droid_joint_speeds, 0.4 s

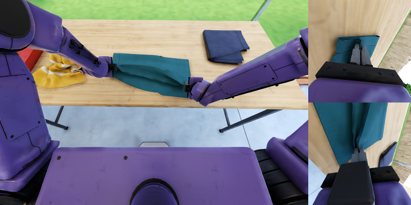R joints 149 18 20 142 -129 -49 60, 457 -179 45, 68 -1 -73, 73 1 68, 4. L joints 143 -6 -1 117 -14 20 -80, 585 233 37, 68 -1 -73, 73 -1 68, 7. Torso joints 649. Base. Head 0 64. Camera 112 0 543, 44 0 -90, 0 -100 0

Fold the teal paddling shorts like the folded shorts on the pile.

[-0.12, 0.03, 0.00, 0.02, -0.11, -0.20, 0.16, 1.00, -0.03, -0.03, -0.02, 0.04, -0.03, 0.18, -0.04, 0.92, 0.000, 0.000, 0.000, 0.000, 0.00, 0.00]
